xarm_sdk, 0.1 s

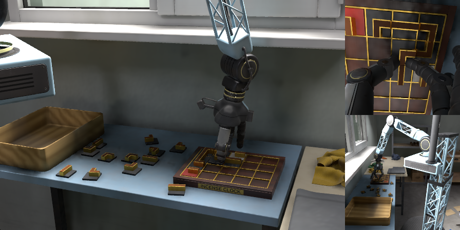R 701 39 55, -10 13 -99, 77 63 0, 9, tips 0 -17 176, 30 99 175, 0 15 178, -30 99 175. Camera -61 -992 624, 47 82 -33, 86 -51 -3
arm.set_servo_cartesian([701.3, 38.5, 54.9, 179.9, -9.4, 129.3])
arm.set_gripper_position(48)
arm.move_thumb(0.0, -17.2, 175.9)
arm.move_index(30.3, 98.8, 175.2)
arm.move_middle(0.0, 14.7, 177.6)
arm.move_ring(-30.3, 98.7, 175.2)

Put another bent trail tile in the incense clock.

arm.set_servo_cartesian([701.2, 38.6, 52.0, 179.9, -9.3, 129.3])
arm.set_gripper_position(0)
arm.move_thumb(0.0, -7.2, 172.2)
arm.move_index(30.3, 98.7, 175.2)
arm.move_middle(0.0, 0.7, 171.7)
arm.move_ring(-30.3, 98.6, 175.3)
